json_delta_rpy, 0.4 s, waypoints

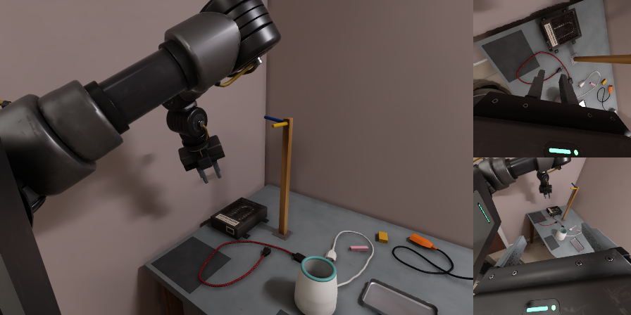R 372 -109 1407, 13 91 -40, 91 5 42, 110. L 426 589 1098, 33 31 -89, 94 -16 29, 30. Base. Camera 244 -111 1427, 33 88 -36, 93 -36 -2

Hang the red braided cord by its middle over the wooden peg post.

{"right": {"position": {"x": 0.1, "y": -0.1, "z": 0.0}}, "left": {"position": {"x": -12.3, "y": 16.4, "z": -154.9}, "rotation": {"roll": 16.8, "pitch": 10.7, "yaw": -24.0}}}
